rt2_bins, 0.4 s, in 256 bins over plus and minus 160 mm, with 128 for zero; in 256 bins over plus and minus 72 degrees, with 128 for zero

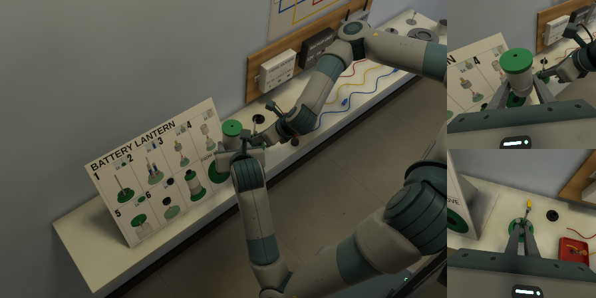R 602 21 64, 58 -3 -82, -6 -100 0, 13. L 589 176 190, 62 -53 -57, -65 -76 0, 59. Base. Camera 130 745 1123, 40 -46 -79, -76 -65 0

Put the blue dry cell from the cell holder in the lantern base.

0 128 128 124 128 128 128 241 128 128 128 128 128 128 159 128 128 128
